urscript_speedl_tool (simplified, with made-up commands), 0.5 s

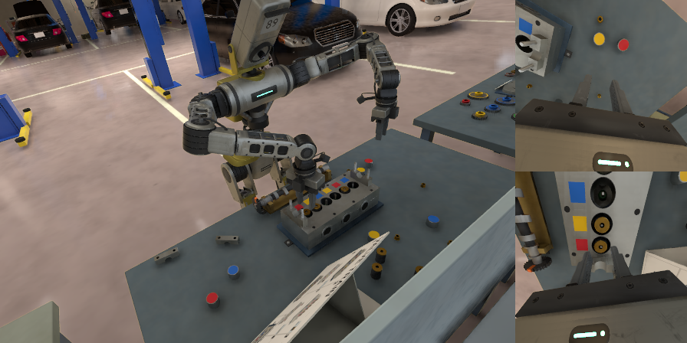R 74 622 680, 0 100 0, 75 0 -67, 35. L 396 556 943, 0 100 0, 67 0 74, 34. Base. Camera 758, -8 57 82, 99 14 0

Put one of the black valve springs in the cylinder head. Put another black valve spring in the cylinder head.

right: speedl(in_tool([-0.002, 0.000, -0.148, 0.00, 0.00, 0.00]), a=5)
right: rq_move(174)
left: speedl(in_tool([0.000, 0.000, 0.000, 0.00, 0.00, 0.00]), a=5)
left: rq_move(176)
set_base([0.000, 0.000, 0.000])
